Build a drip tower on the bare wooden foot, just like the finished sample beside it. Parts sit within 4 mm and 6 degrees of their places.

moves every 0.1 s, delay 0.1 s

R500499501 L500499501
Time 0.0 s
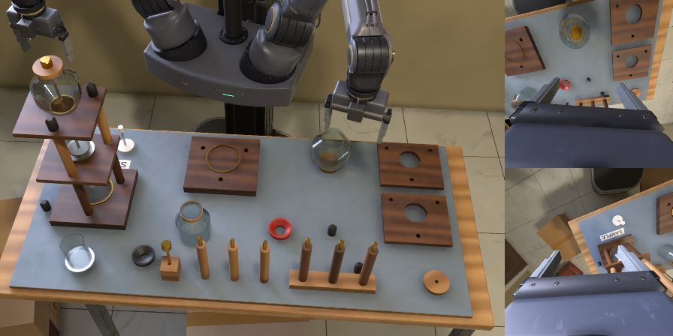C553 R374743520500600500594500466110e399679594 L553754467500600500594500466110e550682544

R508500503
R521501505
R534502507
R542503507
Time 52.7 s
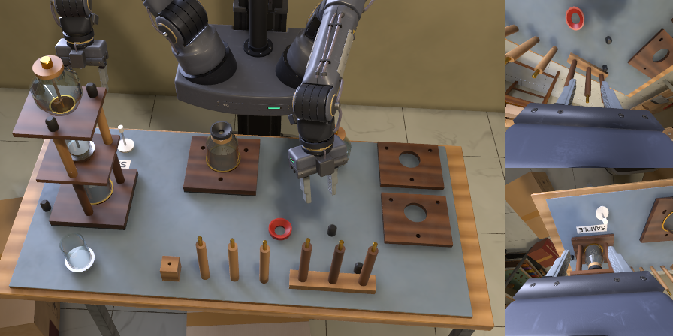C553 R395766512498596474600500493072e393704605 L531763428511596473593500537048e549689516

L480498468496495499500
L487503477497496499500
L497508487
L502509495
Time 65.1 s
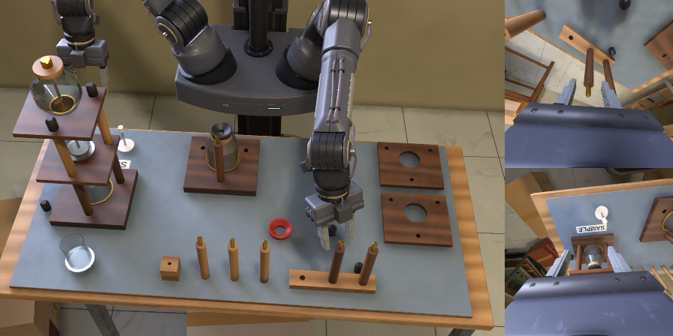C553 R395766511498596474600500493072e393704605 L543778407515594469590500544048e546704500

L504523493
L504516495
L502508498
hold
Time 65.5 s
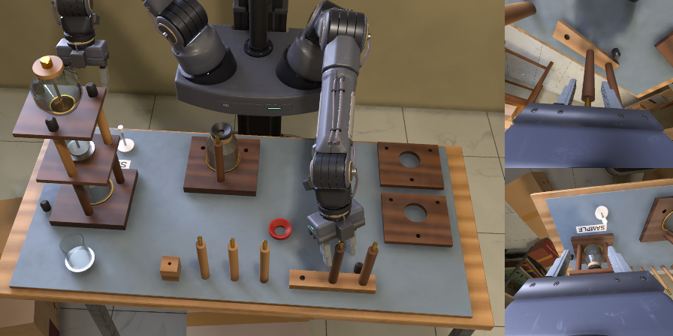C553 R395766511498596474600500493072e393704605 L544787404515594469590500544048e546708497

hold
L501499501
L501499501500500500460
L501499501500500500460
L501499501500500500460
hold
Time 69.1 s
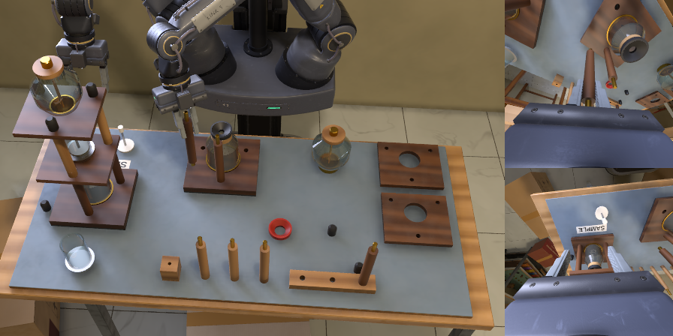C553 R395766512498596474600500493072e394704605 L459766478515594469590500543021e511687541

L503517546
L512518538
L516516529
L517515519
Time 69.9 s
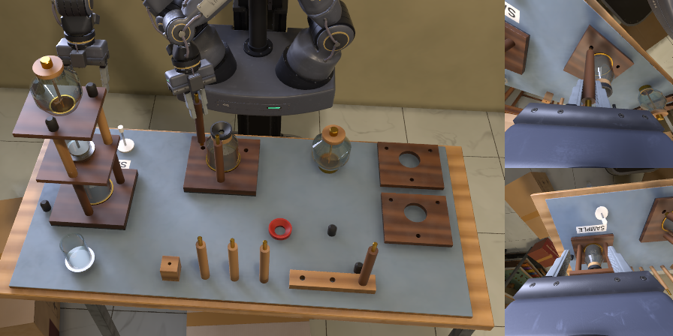C553 R395766512498596474600500493072e393704605 L464779502515594469590500543021e514683552

L501502500
hold
L501500501
hold
hold
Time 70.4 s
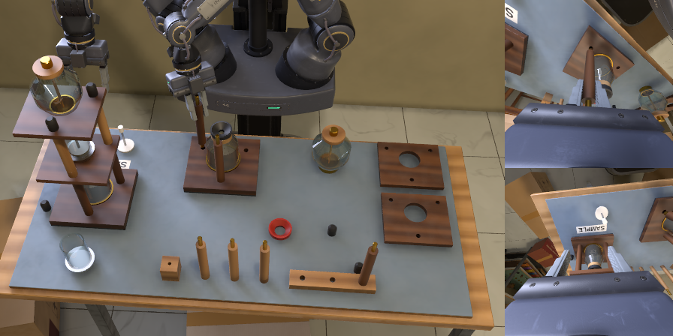C553 R395766512498596474600500493072e393704605 L464780502515594469590500543021e514683552

L502501501
L503503501
L502504501
L501503501
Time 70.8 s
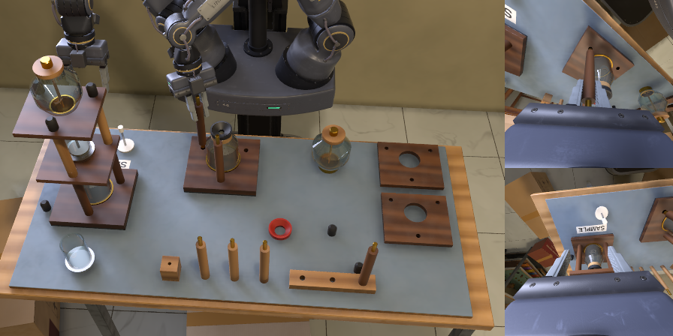C553 R395766512498596474600500493072e394704605 L464781503515594469590500543021e513683552

L501504501
L501504500
L501506500
L501507500
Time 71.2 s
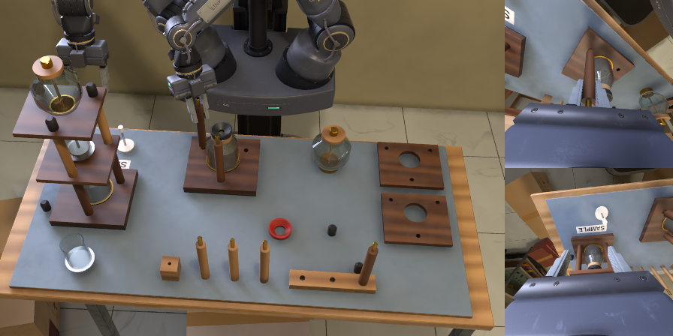C553 R395766512498596474600500493072e394704605 L464783502515594469590500543021e512684552

L501508501
L501508501
hold
hold
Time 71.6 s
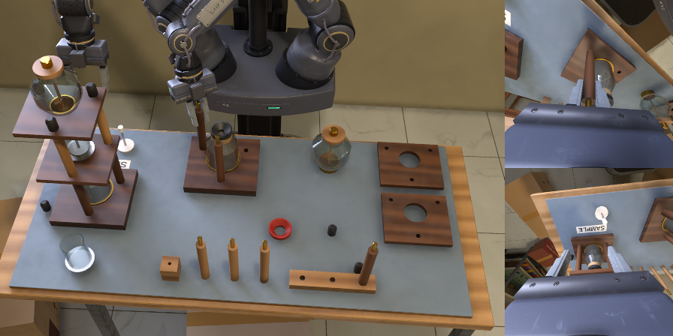C553 R395766512498596474600500493072e394704605 L464786503515594469590500543021e511685551

hold
hold
L501500500500500500527
hold
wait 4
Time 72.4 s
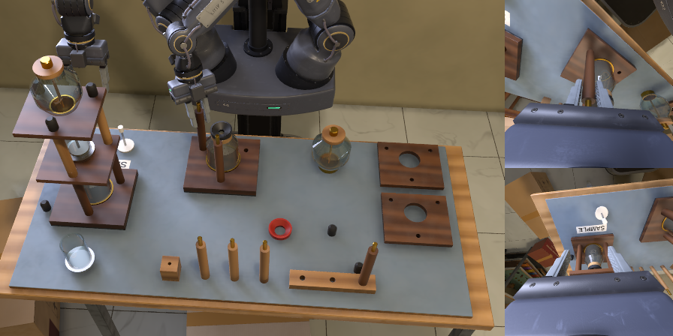C553 R395766512498596474600500493072e394704605 L464786502515594469590500543041e510685551

hold
hold
L501497502
L499485506
L496471510
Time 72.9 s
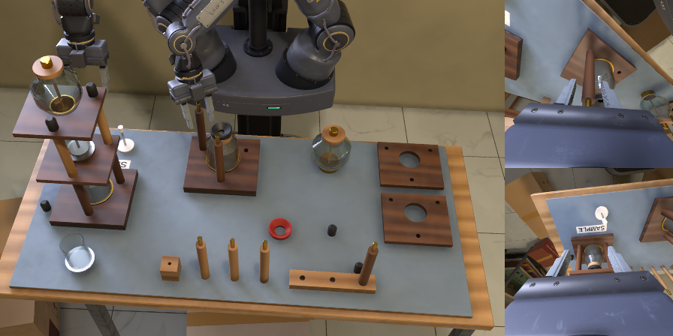C553 R395766512498596474600500493072e394704605 L464786503515594469590500543048e512684552

L494457515
L495452515
L502455504
L512464489
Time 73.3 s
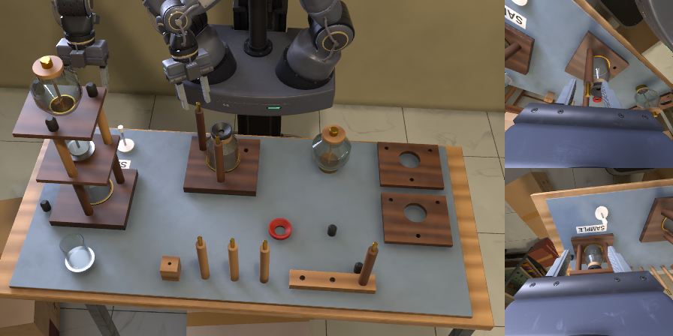C553 R395766512498596474600500493072e394704605 L462771508515594469590500543048e517681555

L524476473
L532484461
L535490456
L535492455500499500500
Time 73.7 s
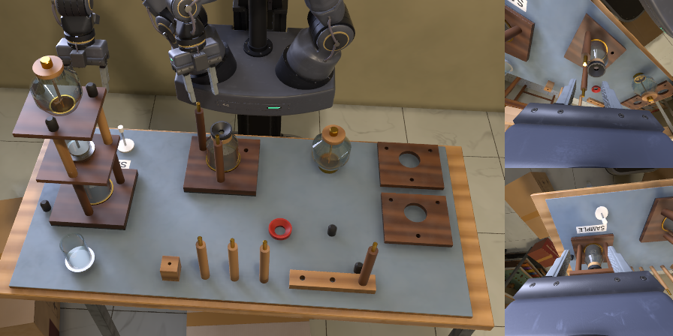C553 R395766512498596474600500493072e393704605 L471759496515594469590500543048e527678551

L536493455
L536494457
L536495457
L537496457
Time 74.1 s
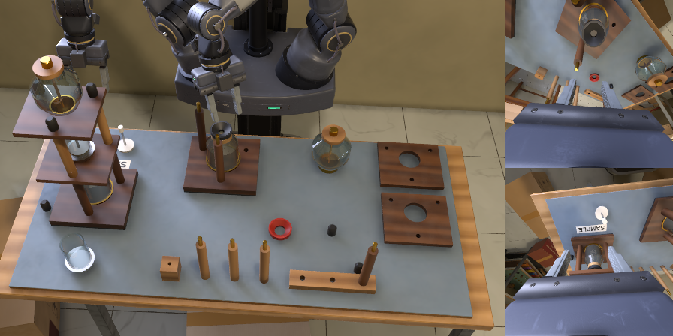C553 R395766512498596474600500493072e393704605 L486756478515594469590500544048e534678544

L538498457
L539498458
L538499460
L540500460
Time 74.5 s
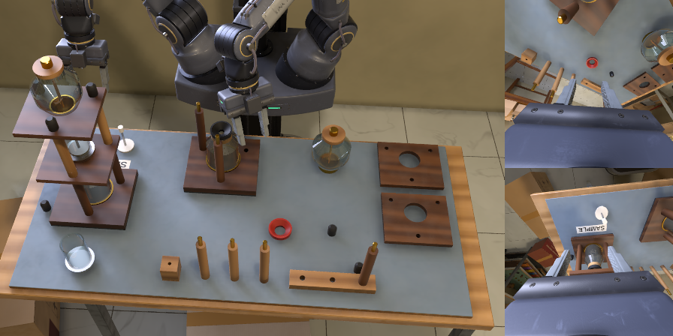C553 R395766512498596474600500493072e393704605 L502756460515594469590500544048e538679537

L540501461
L541501462
L542502463
L543503464
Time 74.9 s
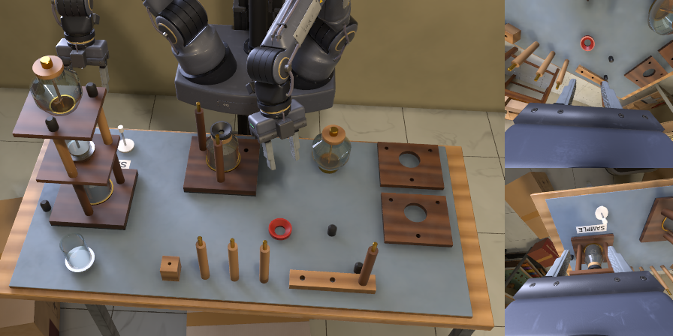C553 R395766512498596474600500493072e393704605 L518756444515594470590500544048e542682529

L544503463
L545503464
L544504465
L545504466
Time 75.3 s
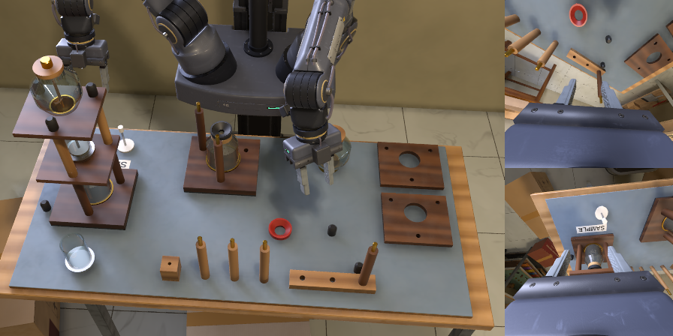C553 R395766512498596474600500493072e393704605 L536758428515594470590500544048e547687519

L541505468
L539505471
L533505476
L527506481
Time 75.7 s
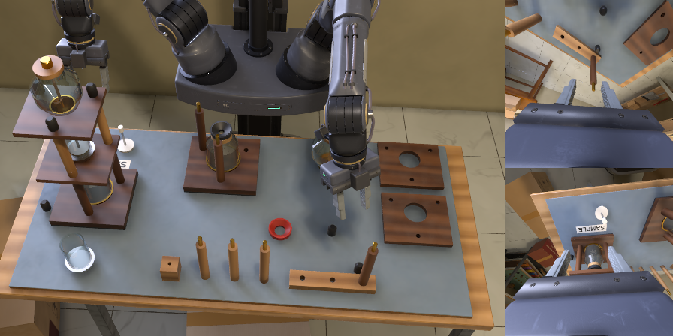C553 R395766512498596474600500493072e393704605 L553760415515594470590500544048e552694509

L516509487
L507511493
L502508498500501500500
L501503500
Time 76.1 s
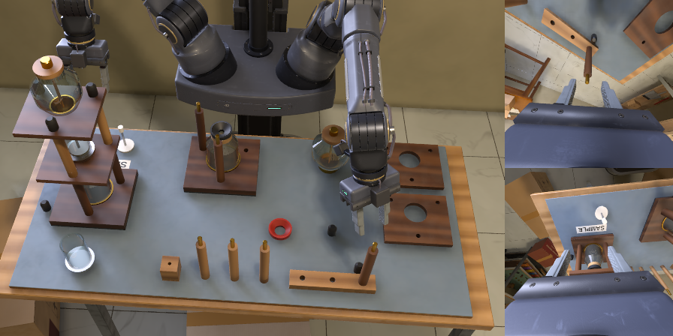C553 R395766512498596474600500493072e393704605 L559764410515594470590500544048e553698506

hold
hold
L501511498499500500500
L502523495
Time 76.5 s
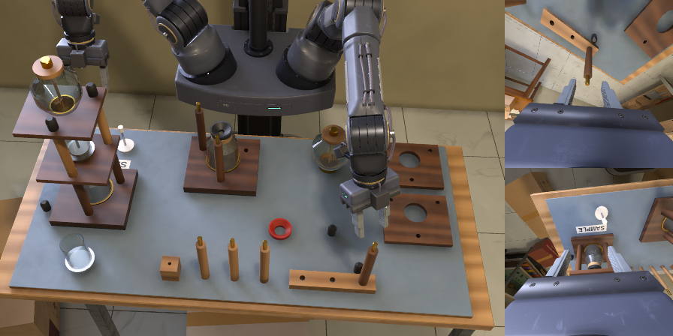C553 R395766512498596474600500493072e393704605 L559766410515594469590500543048e553698505

L504533492
L504534490
L505532490
L505528491
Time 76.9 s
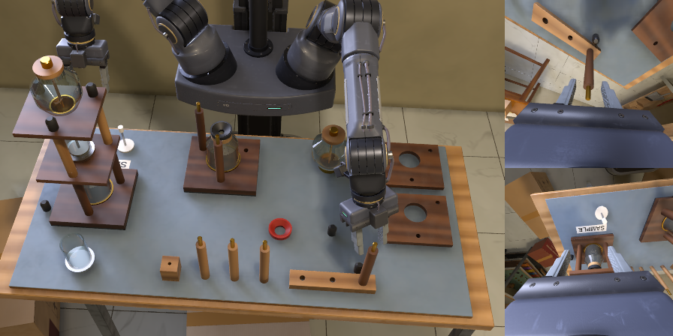C553 R395766512498596474600500493072e393704605 L560780406515594469590500543048e553704500

L505522493
L503516495
L502508498
hold
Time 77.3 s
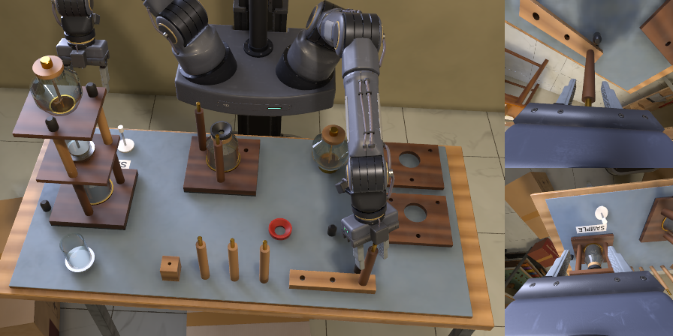C553 R395766512498596474600500493072e393704605 L561787403515594469590500543048e553708497

L501499501
hold
L501499501500500500460
L501499501500500500460
L501499501500500500460
L500499501500500500460
